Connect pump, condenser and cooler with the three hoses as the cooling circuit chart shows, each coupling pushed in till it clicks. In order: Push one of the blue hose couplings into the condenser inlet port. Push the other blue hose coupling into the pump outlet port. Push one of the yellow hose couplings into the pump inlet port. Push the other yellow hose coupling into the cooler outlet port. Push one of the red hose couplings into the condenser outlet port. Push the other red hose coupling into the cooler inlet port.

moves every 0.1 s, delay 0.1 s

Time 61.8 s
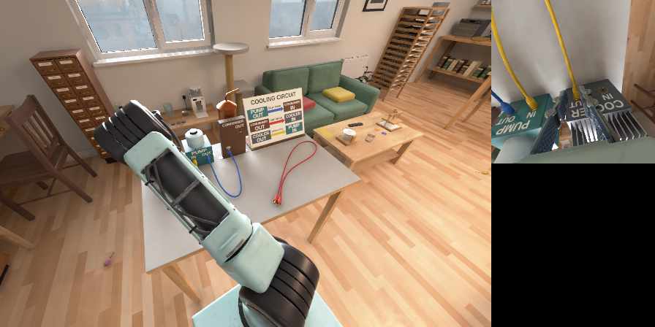C543 R412653408486595527412500453029e454543320

R534491486499482500500
R535496488499481500500
R536498489500482500500
R536500490500482499500
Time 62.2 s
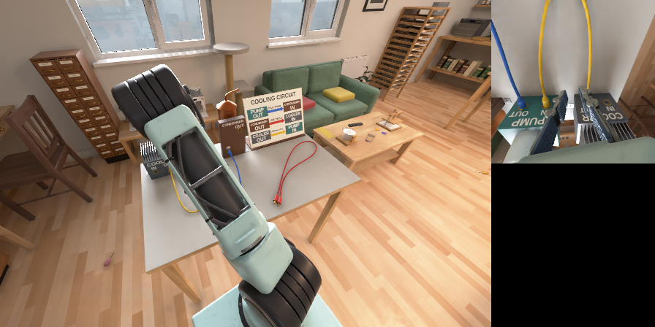C543 R427650402479595522428500431029e469531322

R536500490499481499500
R537501490499481500500
R537501491499481500500
R537501490500481500500
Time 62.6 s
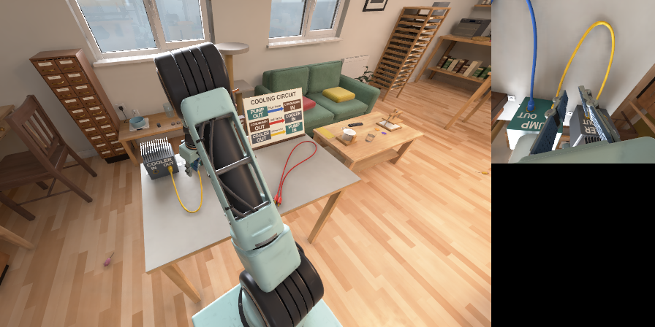C543 R443650398474595515450500414029e483525325

R537501490500481500500
R537500490499481500500
R536501490499482499500
R536501490500482499500e521497503
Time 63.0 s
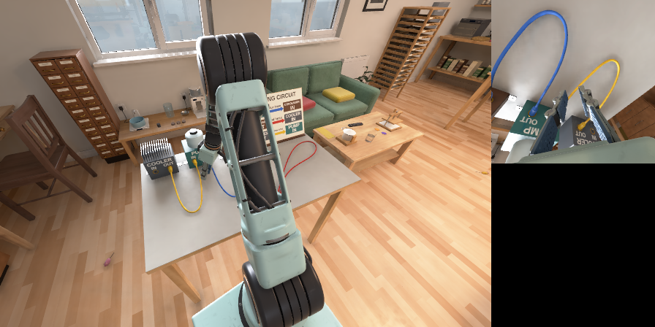C543 R459651393471595507476500403029e497522328

R537501491500481500500e520498503
R537501490499481500500
R537501490499482500500
R537501490500482499500
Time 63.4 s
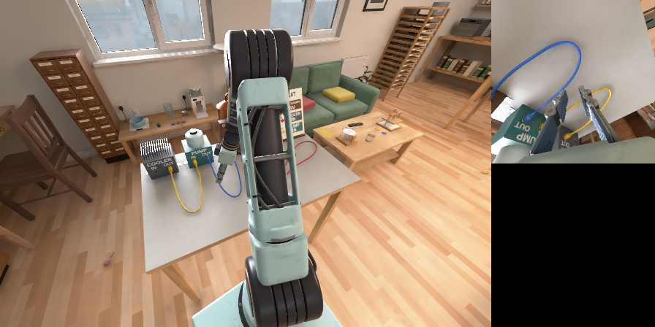C543 R477651388470595498507500400029e506521329

R536501490500481499500
R536501490500481500500
R538501490500481500500
R538501490500482500500
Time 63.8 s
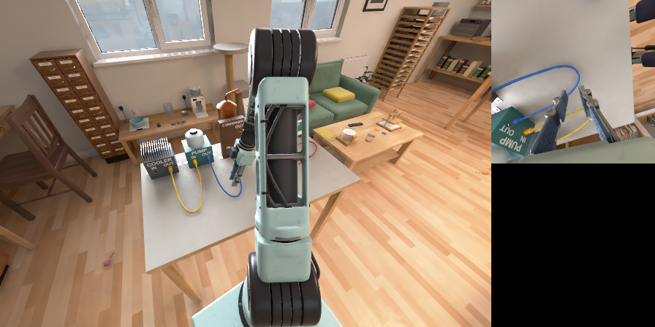C543 R491651384471595491532500405029e514521329

R537501490499482499500
R537502490499481499500
R537502491500481499500
R538501490500481500500
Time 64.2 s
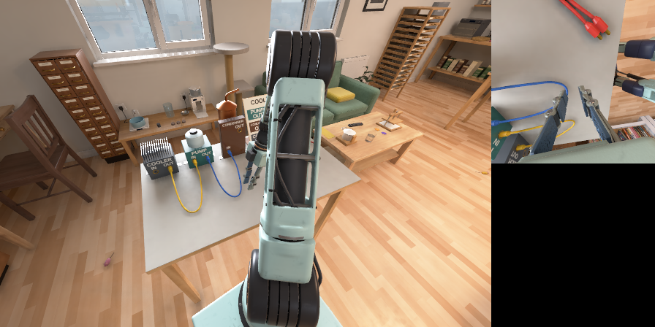C543 R507652380476596483557500418029e521522330

R537500490500482500500
R537502490500482499500
R536504490500481499500
R535507490500481499500
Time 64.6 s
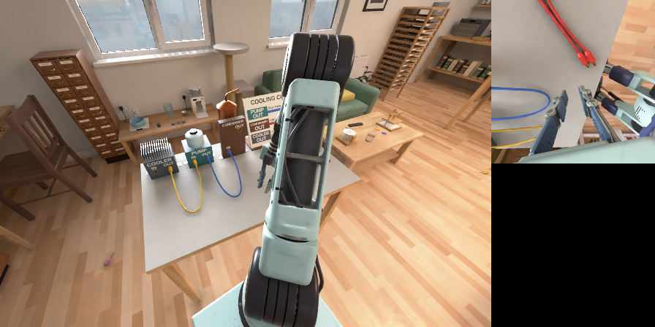C543 R523653375481596477578501437029e528523330

R535511491500482499500
R528516493499484500500e518510507
R519520496500486500500e520512507
R511521497500489499500e517512507
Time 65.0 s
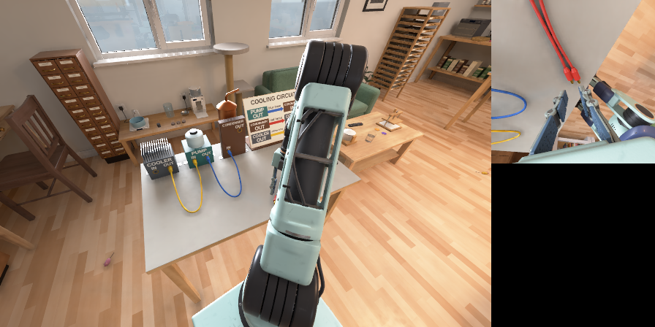C543 R535659372487595473591501458029e535527332

R504519498500493499500e513511507
R501511500500496500500e508507504
hold
hold
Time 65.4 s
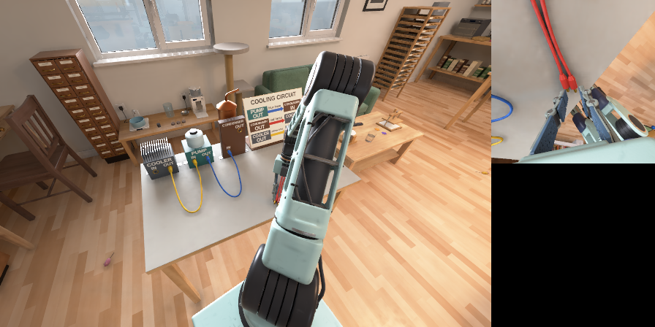C543 R536664372489595472594500465029e539531334

hold
R491503498501501499500e500498498
R483505495e501498498
R480504491e503498497
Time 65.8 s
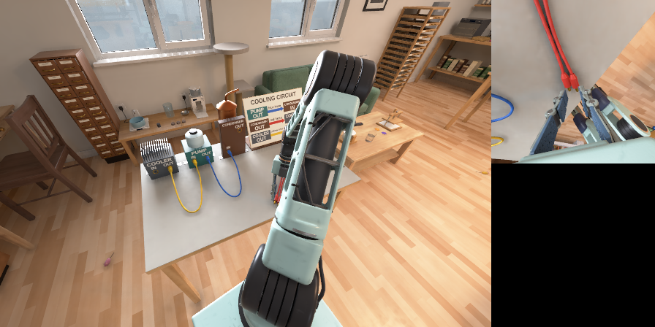C543 R533665371490596473593500464029e539530334

R482504491e504498497
R488506494e502501500
R494508497
R498509499
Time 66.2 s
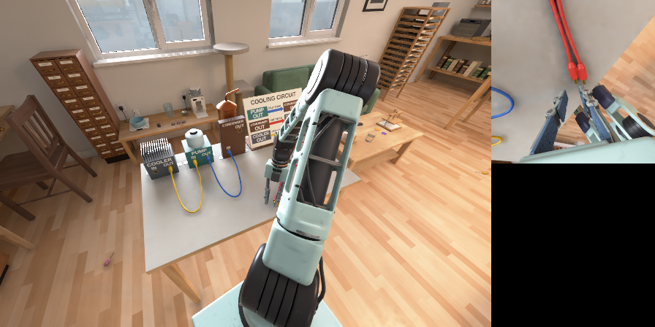C543 R527668368490596473593500464029e540531334

R500509500
R502506500
R503502500
R505500500
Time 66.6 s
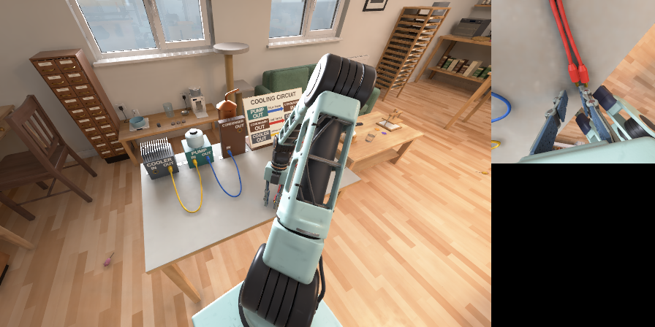C543 R528670368490596473593500464029e541532335

R506500500500500500509
R507500500
R507500500500500500520
R506500500
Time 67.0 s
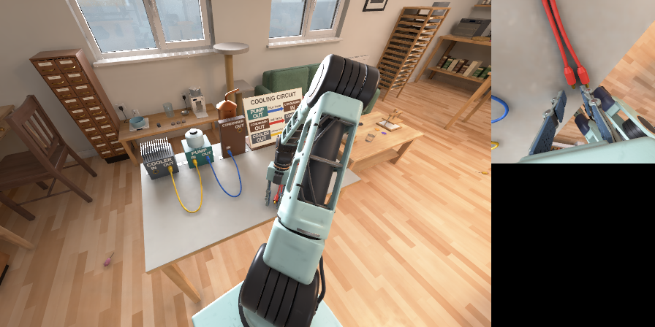C543 R531670368490596473593500464047e542533335

R504500500500500500512
R502500500
hold
hold
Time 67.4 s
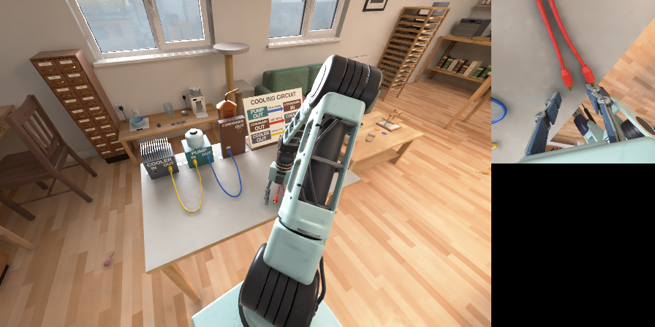C543 R532670368490596473593500464059e543533334

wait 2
R499500501500500500469
hold
R499500501
hold
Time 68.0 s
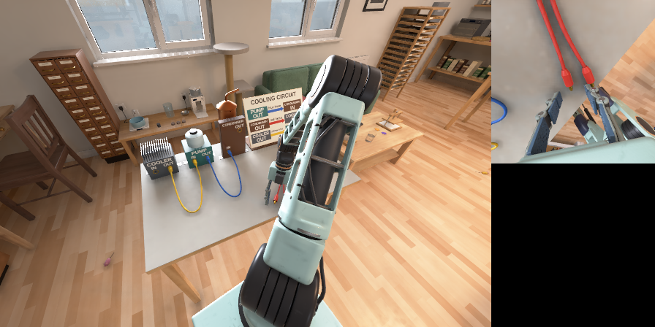C543 R532670368490596473593500464044e542533335

hold
hold
hold
hold
R502501506500499500500
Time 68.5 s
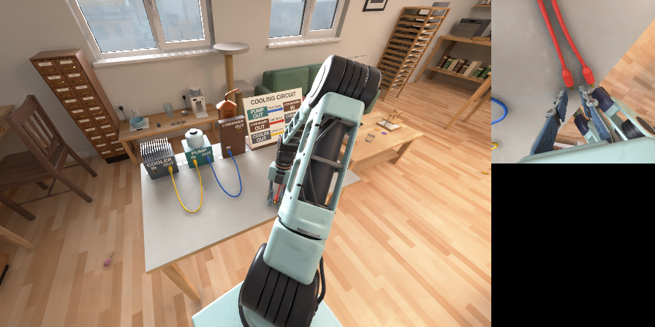C543 R531670368490596473593500464028e542533335

R505501512500498500500
R507501516
R506501517
R505501516
